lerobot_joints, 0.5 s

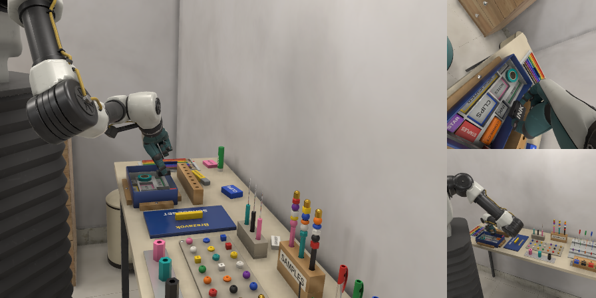R joints -36 38 127 22 -50 -28, 285 -339 73, 17 -37 -91, 71 68 -15, 19, tips 15 24 124, 15 70 125, 6 45 63, -10 42 56, -22 42 51. Torso joints 433. Base. Camera -676 -973 494, 87 40 -29, 43 -90 5
{"j1.pos": -36.0, "j2.pos": 38.3, "j3.pos": 126.9, "j4.pos": 22.5, "j5.pos": -50.4, "j6.pos": -27.8, "grip.pos": 20, "thumb_x.pos": 14.8, "thumb_y.pos": 23.8, "thumb_z.pos": 124.0, "index_x.pos": 14.8, "index_y.pos": 69.8, "index_z.pos": 125.3, "middle_x.pos": 6.3, "middle_y.pos": 45.3, "middle_z.pos": 62.9, "ring_x.pos": -10.3, "ring_y.pos": 42.1, "ring_z.pos": 56.3, "little_x.pos": -21.8, "little_y.pos": 41.5, "little_z.pos": 51.2, "t1.pos": 433.2, "forward.pos": 0.0, "left.pos": 0.0, "turn_left.pos": 0.0}

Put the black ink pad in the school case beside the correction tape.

{"j1.pos": -34.5, "j2.pos": 33.6, "j3.pos": 122.1, "j4.pos": 23.0, "j5.pos": -47.8, "j6.pos": -33.7, "grip.pos": 4, "thumb_x.pos": 15.4, "thumb_y.pos": 34.7, "thumb_z.pos": 121.5, "index_x.pos": 16.5, "index_y.pos": 58.2, "index_z.pos": 123.3, "middle_x.pos": 6.3, "middle_y.pos": 44.6, "middle_z.pos": 62.5, "ring_x.pos": -10.5, "ring_y.pos": 42.3, "ring_z.pos": 56.0, "little_x.pos": -21.2, "little_y.pos": 40.6, "little_z.pos": 51.8, "t1.pos": 433.2, "forward.pos": 0.0, "left.pos": 0.2, "turn_left.pos": 0.0}
